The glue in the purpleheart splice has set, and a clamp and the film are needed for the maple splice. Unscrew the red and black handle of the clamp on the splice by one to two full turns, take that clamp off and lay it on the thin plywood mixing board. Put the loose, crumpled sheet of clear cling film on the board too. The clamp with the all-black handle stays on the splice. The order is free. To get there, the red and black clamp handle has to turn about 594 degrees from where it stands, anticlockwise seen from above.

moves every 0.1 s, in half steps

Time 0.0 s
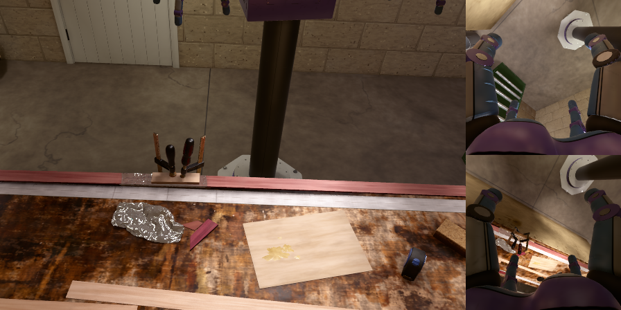C544 R476636552500600500597500475195t500390679i609500679m500609679r391500679 L663636589500600500401500484196t500610679i610500679m500390679r390500679

Rt500501500i499500500m500499500r501500500
R500498488500500496500t500512500i488500500m500488500r512500500
R503496470502500487500
R504496441501500476500t500510499i489500499m500489499r511500499
R505494412500502465500t500506499i490500499m500490499r510500499
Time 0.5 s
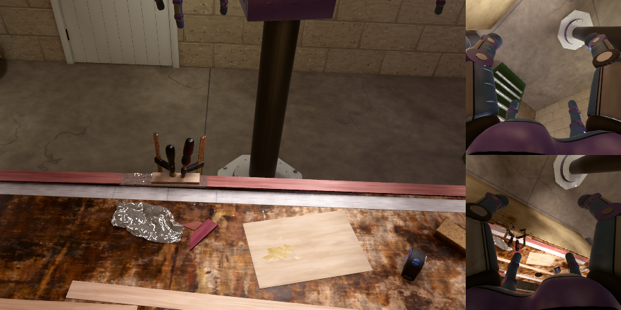C544 R477635543513599501596488475172t500404679i595500679m500595679r405500679 L663636589500600500401500484196t500610679i610500679m500390679r390500679

R508496387497504453500t500505500i489500500m500489500r511500500
R512502371491506444500t500506500i488500500m500488500r512500500
R514512362484508440500t500507500i487500500m500487500r513500500
R516520363479512435500t500508500i488500500m500488500r512500500
R514528371475520433500t500508500i488500500m500488500r512500500
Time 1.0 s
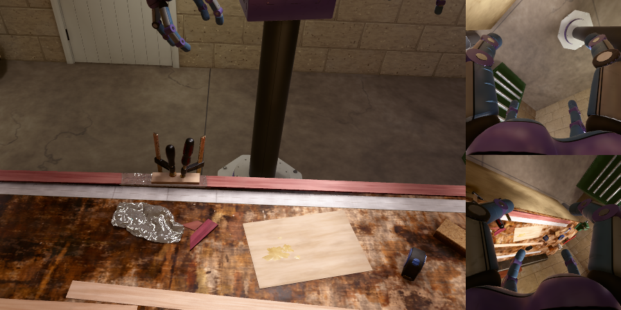C544 R483637509560579489575439473143t500414679i577500679m500577679r423500679 L663636589500600500401500484196t500610679i610500679m500390679r390500679

R511534380472528432500t500509500i488500500m500488500r512500500
R507538397472532435500t500509500i488500500m500488500r512500500
R505538412478534441500t500510500i488500500m500488500r512500500
R506536426482534445500t500510500i488500500m500488500r512500500
R505530443487530456500t500512500i488500500m500488500r512500500
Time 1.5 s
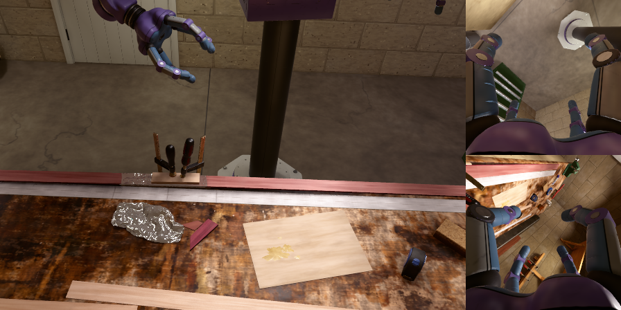C544 R485645485584535458525407473109t500430679i559500679m500559679r441500679 L663636589500600500401500484196t500610679i610500679m500390679r390500679

R504524457492526465500t500512500i488500500m500488500r512500500
R507518465495522470500t500512500i488500500m500488500r512500500
R506520468495520470500t500512500i488500500m500488500r512500500
R504520469497522472500t500512500i488500500m500488500r512500500
R503522467500526465500t500512500i488500500m500488500r512500500
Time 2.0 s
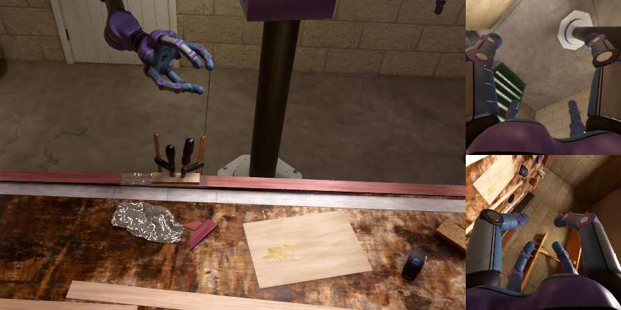C544 R485649476581513443497403475075t500448679i543500679m500543679r457500679 L663636589500600500401500484196t500610679i610500679m500390679r390500679

R504526465502532461500t500512500i488500500m500488500r512500500
R503530463504534457500t500512500i495500500m500495500r505500500
R503528463508536455500t500512500i494500500m500494500r506500500
R506524464511538453500i499500500m500499500r501500500
R508524467513540452500t500506497i486500495m500486495r514500495
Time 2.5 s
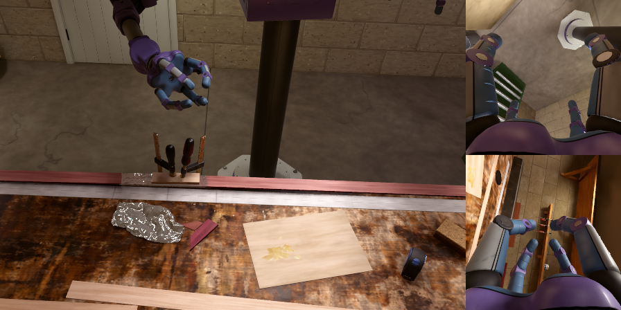C544 R485656465557488418450417477045t500467679i531500679m500532679r469500679 L663636589500600500401500484196t500610679i610500679m500390679r390500679

R505522471517540452500t500504500i498500500m500498500r502500500
R503520475523538453500t500507497i489500495m500489495r511500495
R502516480523538453500t500498502i505500502m500504502r495500502
R501514483525538454500t500499502m500504502r496500502
R500512486529540456500t500499502i506500503
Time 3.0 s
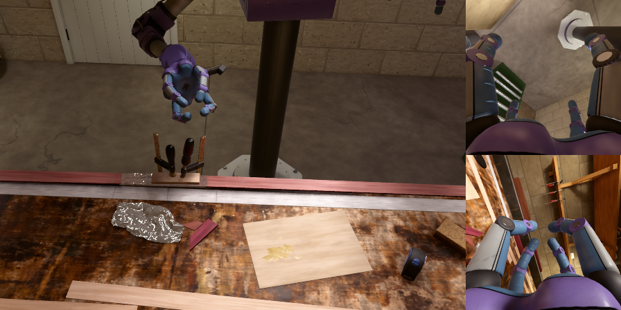C544 R484661459524489404417446486038t500469679i527500678m500527678r473500678 L663636589500600500401500484196t500610679i610500679m500390679r390500679

R500512488533538466500
R499510491537532480500
R500510493540526492500
R501508494543520504500
R503510498546514514500
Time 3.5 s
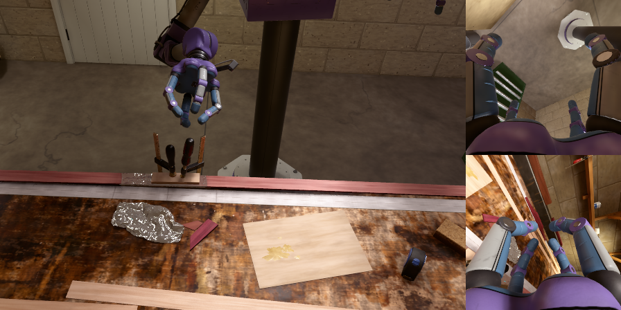C544 R482666456496523403408461495039t500470679i529500679m500529679r471500679 L663636589500600500401500484196t500610679i610500679m500390679r390500679

R501510502550506523500
R500512504554498530500
R500510507555488536500
R499510510557480540500
R498514513560472543500
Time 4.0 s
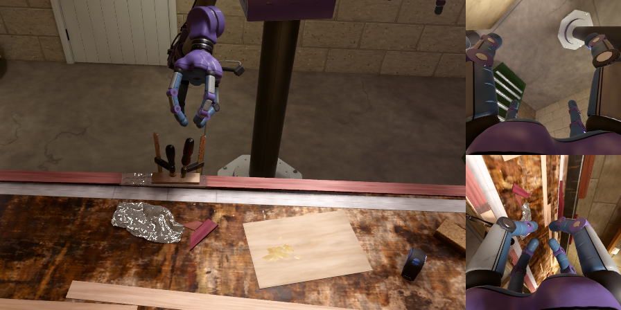C544 R482671459490559420423445469039t500470679i529500679m500529679r471500679 L663636589500600500401500484196t500610679i610500679m500390679r390500679

R501522513562460547500
R504528514563452545500
R503532512561448542500
R505534511556444541500
R503528508543452532500
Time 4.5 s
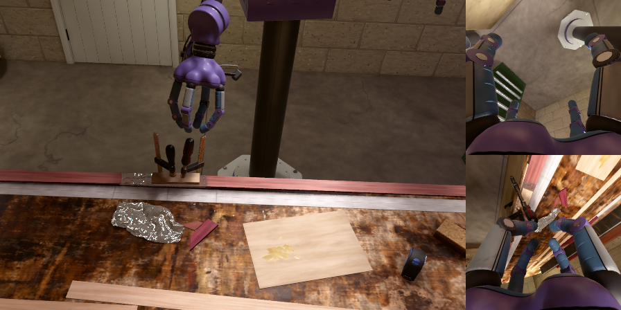C544 R483680464487588455471453416039t500470679i529500679m500529679r471500679 L663636589500600500401500484196t500610679i610500679m500390679r390500679

R502518503529466520500
R500510500515482509500
R500504500507494503500
hold
hold
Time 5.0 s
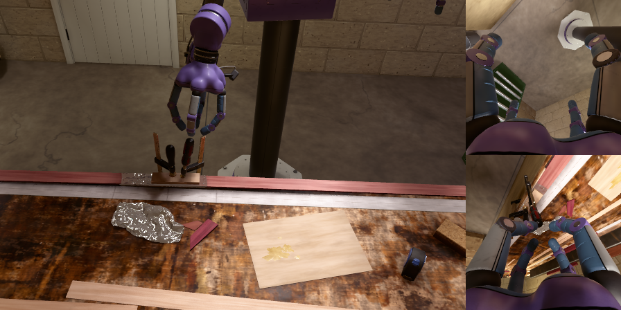C544 R483682465485593465490464407039t500470679i529500679m500529679r471500679 L663636589500600500401500484196t500610679i610500679m500390679r390500679

hold
R499502498500514496500
R499506498498530489500
R497512499494552483500
R494514499492572476500
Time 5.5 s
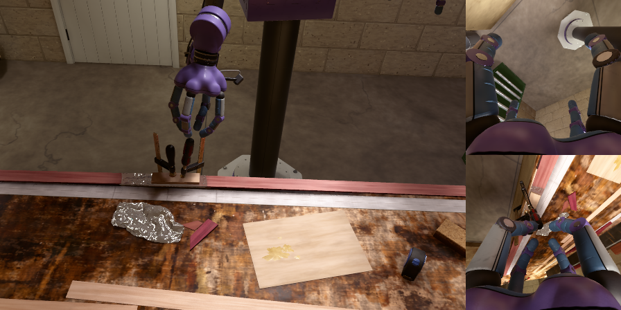C544 R483684464484593467461464415039t500470679i529500679m500529679r471500679 L663636589500600500401500484196t500610679i610500679m500390679r390500679

R496518498490584473500
R496518498490590473500
R497520499490592473500
R494518499489590474500t500501500i499500500m500499500r501500500
R494520499492578479500
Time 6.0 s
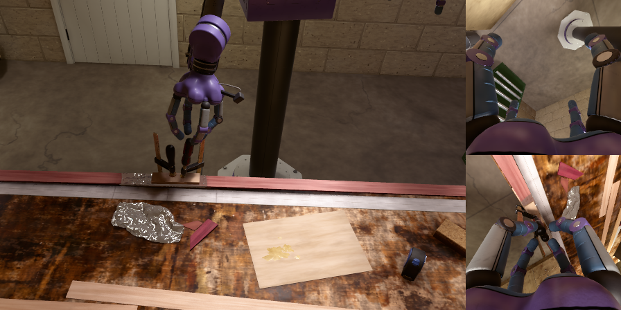C544 R481689464483595473406476475038t500471679i529500679m500529679r471500679 L663636589500600500401500484196t500610679i610500679m500390679r390500679

R494524499497566483500
R496524498499552487500
R497520499499540491500
R498512501500522496500
hold
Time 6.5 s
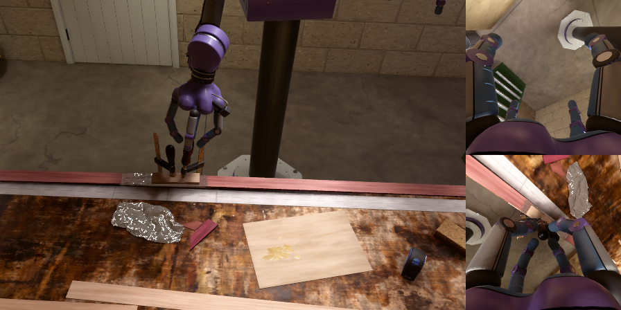C544 R481694464482596479402484511037t500471679i529500679m500528679r472500679 L663636589500600500401500484196t500610679i610500679m500390679r390500679

hold
hold
R499506498501502502500t500505500i495500500m500495500r505500500
R499510498503502501500
Rt500505500i495500500m500494500r506500500
Rt500505500i494500500m500494500r506500500
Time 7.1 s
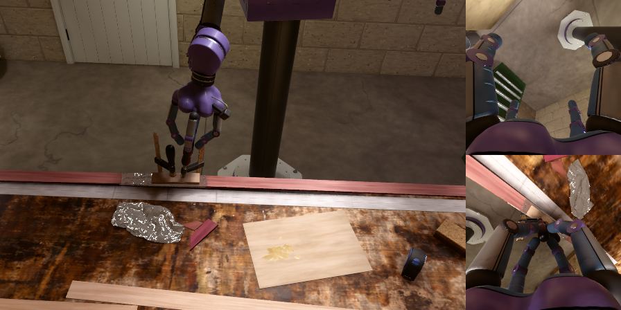C544 R481695464482596480402484512028t500476679i524500679m500524679r476500679 L663636589500600500401500484196t500610679i610500679m500390679r390500679

Rt500505500i495500500m500494500r506500500
R500500500500498500500t500505500i494500500m500494500r506500500
R500500500505480504500t500501499i498500498m500497498r503500498
R500502500508456509500t500511493i483500490m500482489r518500489
R500502500513432513500t500522485i468500478m500468477r532501477
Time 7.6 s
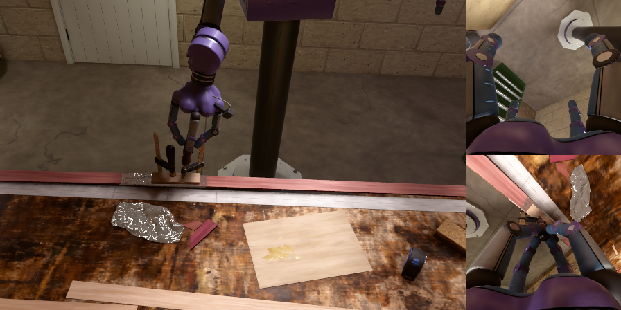C544 R480695464482596480402481496019t500481679i520500679m500520679r480499679 L663636589500600500401500484196t500610679i610500679m500390679r390500679

R500500500515416517500t500528481i460499470m501459469r541501469
R500498500517408520500
R500498500517406520500t500526483
R500498500517406520500
R500496500517408520500
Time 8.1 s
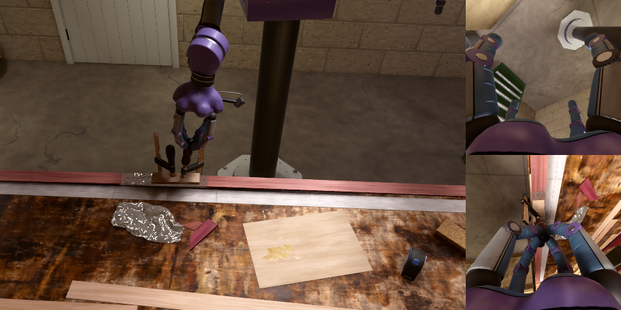C544 R481695464482596480434473430017t500483677i519501678m500519679r481500678 L663636589500600500401500484196t500610679i610500679m500390679r390500679

R500496500517408520500
R499496498515406521500
R497496499515406521500t500524484i462496473m502458468r540502470
R498496501516406523500
R500496500515408521500
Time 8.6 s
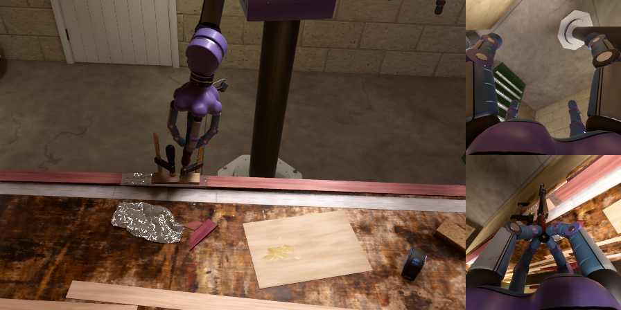C544 R480696464483597481524485404017t500483677i518502677m499520679r481499679 L663636589500600500401500484196t500610679i610500679m500390679r390500679

R500496500514408522500i463496473m502458467r541503468
R500496500514406522500
R501496502514406522500i464495474m503458467
R501496502515406521500
R500496500515406521500
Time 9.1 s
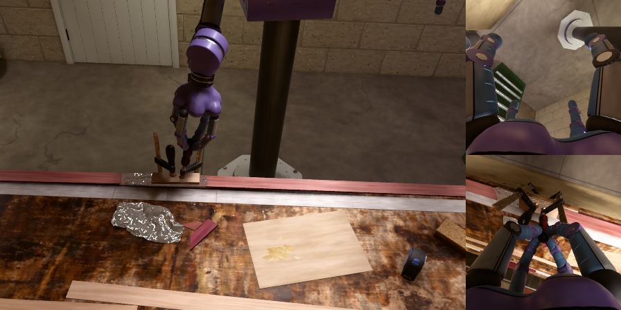C544 R480696464483597481589507455017t500483677i517502676m498519679r481499679 L663636589500600500401500484196t500610679i610500679m500390679r390500679

R500496500513406520500i465495476r542505467
R501496502513406520500
R501496502513406520500
R501496502514406519500i466494477m504459468
R500496500514406519500
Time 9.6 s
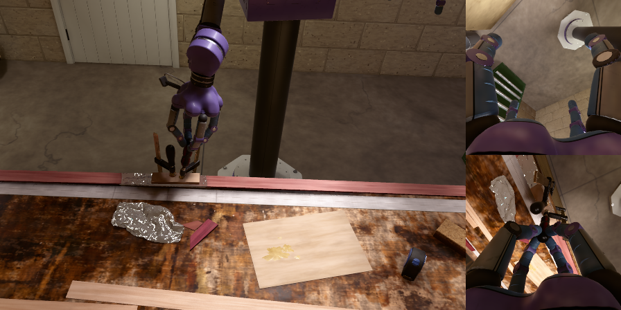C544 R480696464482597482592523531017t500482678i517501676m498519678r480499679 L663636589500600500401500484196t500610679i610500679m500390679r390500679

R500496500512406519500
R503498501512406519500m504460469r542506466
R501498502514406519500
R503498501514406519500t499527482i466496477m503461470r542507466
R500498500513406518500
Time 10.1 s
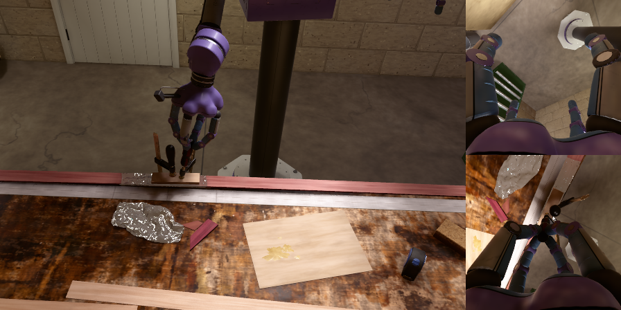C544 R480695464482597482523522595017t500481678i518500677m500518677r481499679 L663636589500600500401500484196t500610679i610500679m500390679r390500679

R501498502513406518500
R501498502516406518500
R503498501516406518500t499528481m500462471r540506467
R502498499515408517500
R500498500511418514500t499527481i463499474r539504468
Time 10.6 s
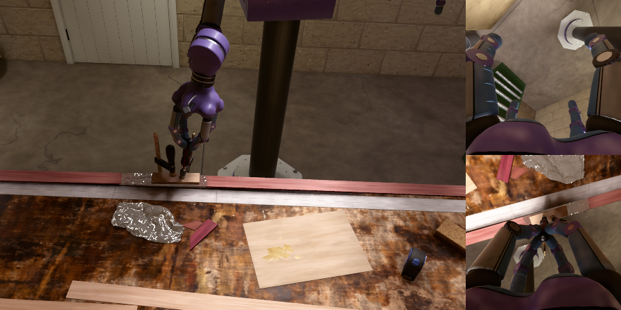C544 R480695464481596481448506585017t500481678i519498678m503518677r483501678 L663636589500600500401500484196t500610679i610500679m500390679r390500679

R500498500509434511500t499520488i473499483m498472482r529503480
R500498500504464507500t500506497i491500496m499491496r509501496
R500498500501488502500t500499500i501500500m500501500r499500500
R501500502500498500500t500497500i502500500m499503500r496500500
R500500500t500495499i504500499m499504499r494500499
